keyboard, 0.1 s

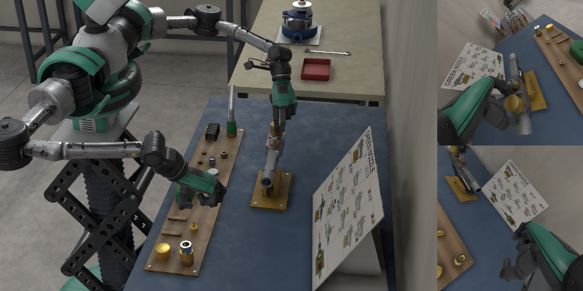R -69 924 1201, 0 100 0, 97 0 23, 27, tips 16 17 107, 16 76 107, 6 44 74, -10 40 66, -21 39 60. L 156 986 1704, -3 100 -1, -7 1 100, 46, tips 16 -17 124, 24 -77 126, 7 -78 125, -10 -42 57, -22 -41 52. Base. Camera 1969, -2 53 85, 100 3 0

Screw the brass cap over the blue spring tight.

L> a1 q9 z3 middle 0 2 0 ring 0 0 1 little 0 0 2
